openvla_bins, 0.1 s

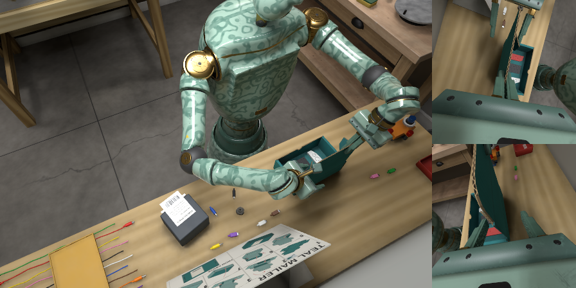R 310 106 969, 67 0 74, 49 75 -45, 70. L 408 15 938, -40 61 68, -48 -77 41, 2. Base. Camera 1027, -2 -54 -84

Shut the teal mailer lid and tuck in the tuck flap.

127 125 129 128 125 124 69 128 128 128 128 128 128 0 128 128 128
